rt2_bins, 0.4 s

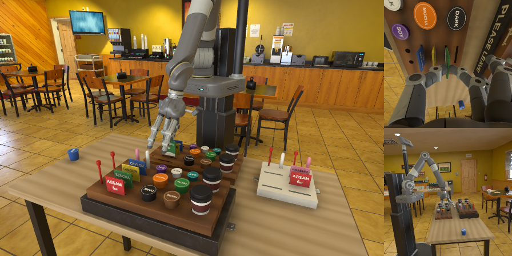R 447 162 110, 15 -9 -98, 93 36 11, 0, tips 0 -13 175, 30 94 176, 0 11 178, -30 95 177. Base. Camera 1004 790 478, -70 -62 -36, -67 74 1

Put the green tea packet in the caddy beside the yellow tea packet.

0 128 127 124 133 130 128 255 128 128 128 128 128 128 128 128 128 128 128 128 128 128 128
